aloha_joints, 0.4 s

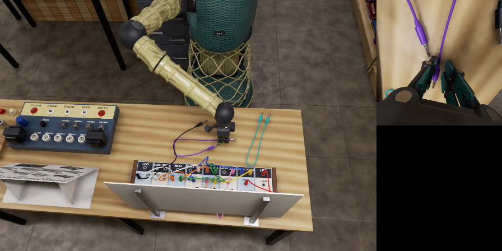R joints 117 16 55 93 117 63 153, 768 43 864, 1 3 -100, -100 1 -1, 21. Torso joints 529. Base. Camera 1381 20 2160, -46 -10 -88, -9 99 -7
[2.034, 0.287, 0.967, 1.620, 2.046, 1.102, 2.669, 0.19, 0.529, 0.000, 0.000, 0.000]

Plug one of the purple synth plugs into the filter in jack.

[2.032, 0.289, 0.966, 1.621, 2.044, 1.101, 2.660, 0.19, 0.529, 0.000, 0.000, 0.000]
